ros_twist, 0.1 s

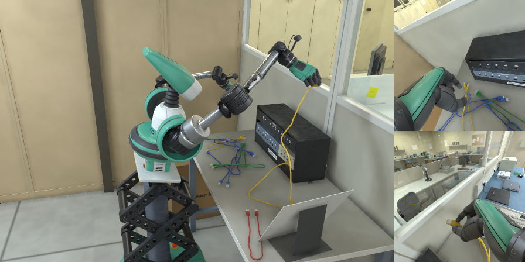R 653 -205 1321, 63 14 -76, 28 -96 5, 2, tips 17 33 124, 16 56 125, 7 45 63, -10 43 56, -22 42 51. L 491 347 1056, 14 -17 -98, -76 -65 0, 14, tips 15 -26 125, 15 -67 126, 7 -43 74, -10 -40 66, -21 -39 60. Base. Camera -210 -1550 1776, 22 88 -41, 97 -24 0

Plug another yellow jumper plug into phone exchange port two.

right_twist: {linear: {x: -0.149, y: 0.097, z: -0.188}, angular: {x: -0.01, y: -0.01, z: -0.20}}
right_gripper: {position: 0.000}
right_thumb: {thumb_x: -0.013, thumb_y: 0.009, thumb_z: -0.008}
right_index: {index_x: 0.000, index_y: 0.000, index_z: 0.000}
right_middle: {middle_x: 0.000, middle_y: 0.000, middle_z: 0.000}
right_ring: {ring_x: 0.000, ring_y: 0.000, ring_z: 0.000}
right_little: {little_x: 0.000, little_y: 0.000, little_z: 0.000}
left_twist: {linear: {x: 0.000, y: 0.000, z: 0.000}, angular: {x: 0.00, y: 0.00, z: 0.00}}
left_gripper: {position: 0.014}
left_thumb: {thumb_x: 0.000, thumb_y: 0.000, thumb_z: 0.000}
left_index: {index_x: 0.000, index_y: 0.000, index_z: 0.000}
left_middle: {middle_x: 0.000, middle_y: 0.000, middle_z: 0.000}
left_ring: {ring_x: 0.000, ring_y: 0.000, ring_z: 0.000}
left_little: {little_x: 0.000, little_y: 0.000, little_z: 0.000}
cmd_vel: {linear: {x: 0.000, y: 0.000}, angular: {z: 0.00}}
